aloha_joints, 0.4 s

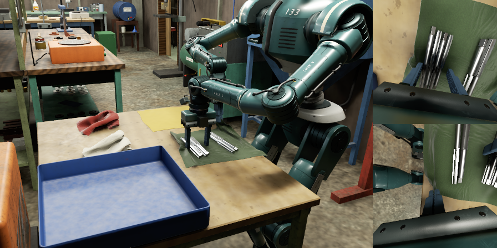R joints 49 51 -85 135 54 -79 -27, 259 -126 47, -1 17 -99, 94 34 5, 2. L joints 56 13 -81 89 56 -90 -17, 408 -5 19, 1 0 -100, -100 1 -1, 61. Torso joints 434. Base. Camera 873 958 518, -37 -85 -37, -92 40 2
[0.970, 0.219, -1.410, 1.552, 0.973, -1.570, -0.295, 0.55, 0.851, 0.888, -1.486, 2.353, 0.944, -1.378, -0.477, 0.02, 0.434, 0.000, 0.000, 0.000]

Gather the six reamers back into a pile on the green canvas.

[0.955, 0.231, -1.419, 1.602, 0.964, -1.582, -0.260, 0.55, 0.851, 0.888, -1.486, 2.353, 0.944, -1.378, -0.478, 0.00, 0.434, 0.000, 0.000, 0.000]
